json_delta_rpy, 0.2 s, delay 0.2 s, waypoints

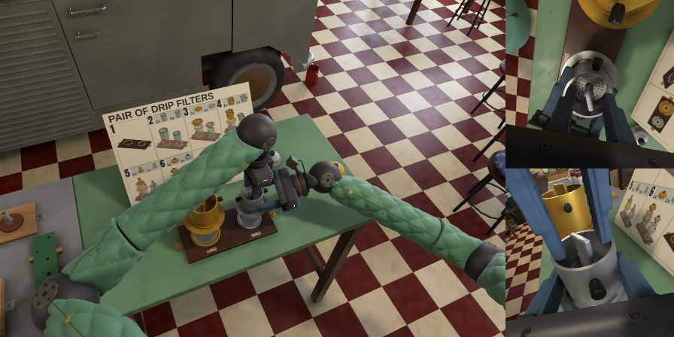R 713 156 121, 3 97 -26, 100 -3 0, 60. L 714 156 167, 1 0 -100, 98 21 1, 33. Base. Camera 179 324 945, 60 -19 -78, -23 -97 5

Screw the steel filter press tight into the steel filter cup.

{"right": {"position": {"x": -0.3, "y": -0.1, "z": 0.8}, "rotation": {"roll": 0.2, "pitch": -0.5, "yaw": 0.2}, "grip": 0.42}, "left": {"position": {"x": 0.7, "y": 0.5, "z": 0.6}, "rotation": {"roll": 0.0, "pitch": 0.2, "yaw": -0.8}, "grip": 0.00}, "base": {"forward": 0.0, "left": 0.1, "turn_left": 0.0}}
